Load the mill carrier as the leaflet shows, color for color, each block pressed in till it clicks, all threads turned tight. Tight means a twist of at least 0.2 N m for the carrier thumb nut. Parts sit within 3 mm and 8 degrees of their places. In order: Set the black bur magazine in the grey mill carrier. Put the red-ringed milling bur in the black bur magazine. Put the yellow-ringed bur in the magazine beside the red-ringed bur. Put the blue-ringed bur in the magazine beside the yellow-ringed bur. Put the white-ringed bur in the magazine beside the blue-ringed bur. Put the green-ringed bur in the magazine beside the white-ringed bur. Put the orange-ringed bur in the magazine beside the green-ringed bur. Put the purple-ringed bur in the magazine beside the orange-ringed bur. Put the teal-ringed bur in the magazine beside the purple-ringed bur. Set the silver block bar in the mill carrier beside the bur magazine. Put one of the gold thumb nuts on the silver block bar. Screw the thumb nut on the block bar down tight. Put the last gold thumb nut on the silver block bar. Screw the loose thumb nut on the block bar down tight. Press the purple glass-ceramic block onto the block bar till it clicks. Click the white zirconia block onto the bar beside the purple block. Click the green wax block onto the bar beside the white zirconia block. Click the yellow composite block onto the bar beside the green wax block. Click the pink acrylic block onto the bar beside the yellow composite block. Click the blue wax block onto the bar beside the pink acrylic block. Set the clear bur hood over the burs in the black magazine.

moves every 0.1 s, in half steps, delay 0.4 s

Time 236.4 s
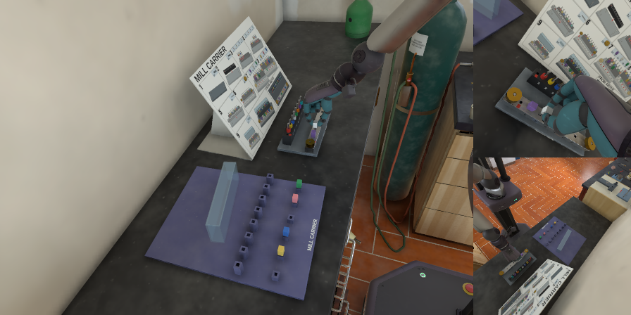C543 R538654440499600502407499537000t517535624i517557626m506545563r490543556l478542551e616532414

R501508497
R501508497
R502510499
R502508499
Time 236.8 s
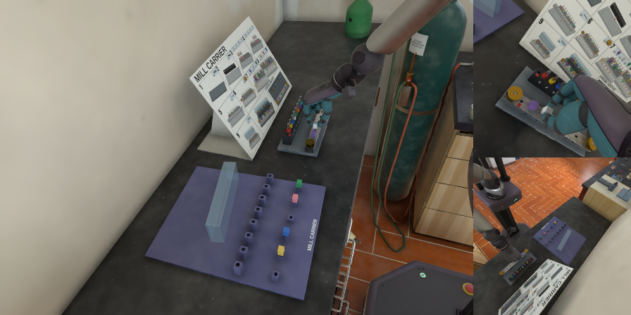C543 R539655440499600502407499537000t517535624i517557626m506545563r490543556l478542551e616533414

hold
hold
hold
hold
